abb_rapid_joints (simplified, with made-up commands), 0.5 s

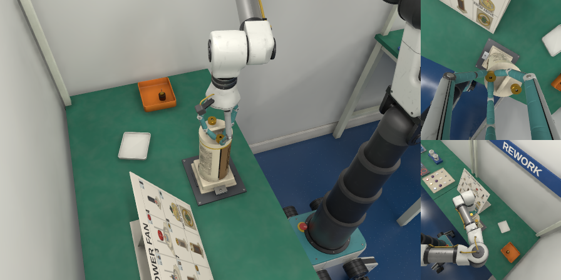R joints 88 45 -101 123 83 -81 168, 481 -132 253, 0 1 -100, 1 -100 -1, 19, tips 0 -16 199, 13 8 199, -15 8 199. Torso joints 531. Base. Camera 701 428 979, -20 -60 -78, -96 29 3
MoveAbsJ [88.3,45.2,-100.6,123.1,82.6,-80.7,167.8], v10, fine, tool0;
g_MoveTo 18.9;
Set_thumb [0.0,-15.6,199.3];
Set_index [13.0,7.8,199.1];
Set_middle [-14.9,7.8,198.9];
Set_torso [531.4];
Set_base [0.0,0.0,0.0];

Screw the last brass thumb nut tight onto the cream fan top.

MoveAbsJ [89.4,45.1,-102.3,123.2,82.4,-79.5,118.9], v20, fine, tool0;
g_MoveTo 26.5;
Set_thumb [0.0,-19.8,199.6];
Set_index [15.9,9.8,198.9];
Set_middle [-17.7,9.9,198.7];
Set_torso [532.5];
Set_base [0.0,0.1,0.0];
